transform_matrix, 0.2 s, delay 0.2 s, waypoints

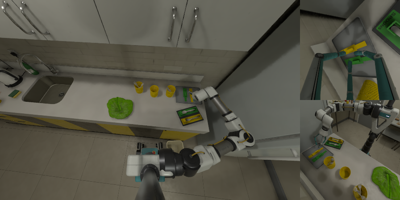R 617 -469 102, 52 -23 -82, -28 86 -42, 32, tips 0 -23 199, 19 11 199, -19 11 199. Base. Camera 62 -11 1005, 48 0 -87, 0 -100 -1
matrix: -0.806 -0.282 0.521 0.617 -0.453 0.861 -0.234 -0.469 -0.382 -0.424 -0.821 0.102; gripper: 0.032; thumb: 0.000 -0.023 0.199; index: 0.019 0.011 0.199; middle: -0.019 0.011 0.199
base: 0.000 0.000 0.000

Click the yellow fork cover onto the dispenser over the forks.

matrix: -0.980 0.032 0.196 0.663 0.015 0.996 -0.086 -0.483 -0.198 -0.081 -0.977 0.087; middle: -0.020 0.011 0.199
